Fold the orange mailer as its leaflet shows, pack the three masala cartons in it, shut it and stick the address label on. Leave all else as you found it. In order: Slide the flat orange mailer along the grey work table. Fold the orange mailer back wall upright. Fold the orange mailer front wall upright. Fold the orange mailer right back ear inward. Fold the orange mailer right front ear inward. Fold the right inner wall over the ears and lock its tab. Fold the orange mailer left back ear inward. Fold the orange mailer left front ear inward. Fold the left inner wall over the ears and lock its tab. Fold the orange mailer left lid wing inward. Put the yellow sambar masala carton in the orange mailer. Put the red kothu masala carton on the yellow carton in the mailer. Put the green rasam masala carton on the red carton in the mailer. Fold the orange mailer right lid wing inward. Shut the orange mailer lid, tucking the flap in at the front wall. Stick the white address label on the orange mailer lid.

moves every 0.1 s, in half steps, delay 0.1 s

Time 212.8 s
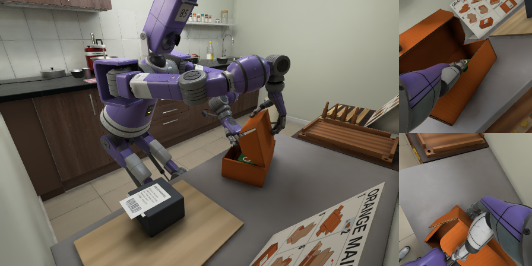C524 R561573439449585516581553474085t515497625i521598626m504597625r488597622e495534420 L534605448509599486448516584022t552395574i527356597m505361615r482355597e545550546

Ri500496500 L508484579484514496500t503501500m500505503
Rt500507501 L515494601479518493500m499486490
Rt500506501 L516498605476520490500m498482487
L525500582477522491500m499484487
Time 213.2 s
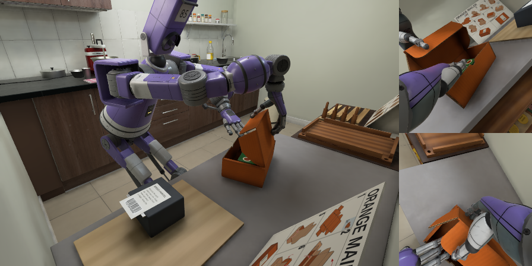C524 R561573439449585516581553474084t514498625i521598625m504597625r488597622e495534419 L536602465511596473458529586023t555396574i527356597m505361616r482355597e535549576

Rt501505501 L541504555482522496500m499492492
Ri501496501 L555506541483524497500m500494493
L556506537483524497500
Rt501504500i501495501 L556504537482522498500m500497497
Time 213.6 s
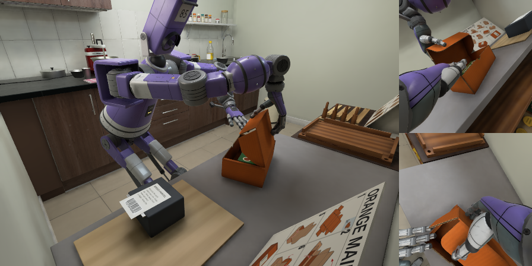C524 R561573439449585516581553474084t515498625i521598625m504597625r488597622e495534420 L543602476510591459473542587029t555396574i527356597m504349605r482355597e527546587

L556504534482522498500e507462496
Ri500495501 L555506516484522498500
L552510490490524501500
Rt501504500 L553512471493524501500
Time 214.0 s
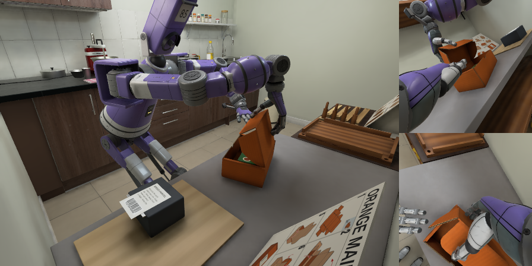C524 R561573438449585516581553474084t515497624i521598625m504597625r488597622e495534419 L556603481502584446490554583030t555396574i527356597m504346602r482355597e531538584

Rt501504501 L553512465493522501500
L524510456496516501500e533516442
Ri500495501 L491504442e520520461
L479502453
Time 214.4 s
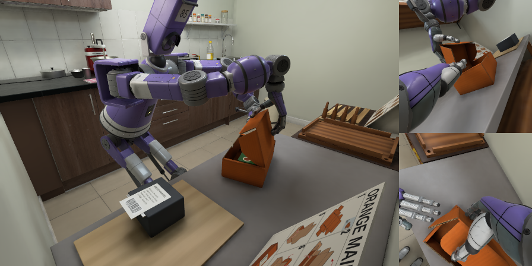C524 R562573438449585516581553474085t515497624i521597625m504597625r488597622e495534420 L563605473493582443501557582030t555396574i527356597m504346602r482355597e538541571

Lm500500499
L497500497
Lm500500499
Lm501500500
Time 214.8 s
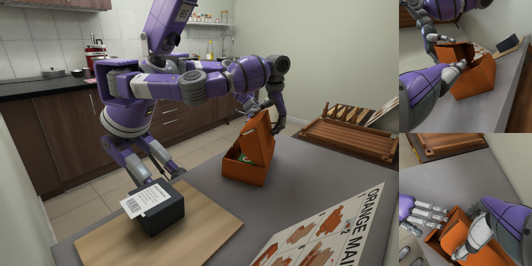C524 R561573438449585516581553474085t515497625i521597625m504597625r488597622e495534420 L561605468494582443501557582030t555396574i527356597m504347602r482355597e539541570

R496506501500500497500t500504500 Lm501501501
R490510504497500491500e485510467
R486514506494500486500e481514457 Lm501501501
R484516507496498484500i500495501e478518457 Lm500501501
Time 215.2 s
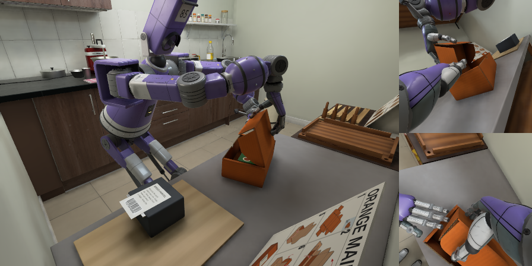C524 R561574439452587515582550474085t515496624i521597625m504597625r488597622e493535416 L561605468494582443501557582029t555396574i527356597m505348603r482355597e538541571

R483518508496498484500 Lm500500501
R484518507496500484500t500505501
R484518507494500486500
R484520507496500487500 Lm500497497
